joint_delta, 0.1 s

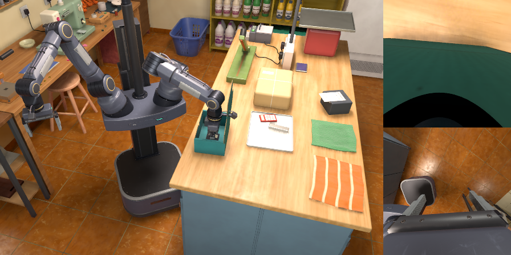R joints 30 2 -5 94 -17 72 -31, 327 -478 1005, 0 0 -100, 0 -100 0, 110. L joints -44 67 -86 93 53 70 15, 496 250 877, 0 0 -100, 86 -51 0, 97. Torso joints 457. Base. Camera 1561 -210 1938, -72 24 -65, 33 95 -2

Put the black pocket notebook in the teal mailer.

R499500501499499501501500 L506505505502510498493513 B500500500
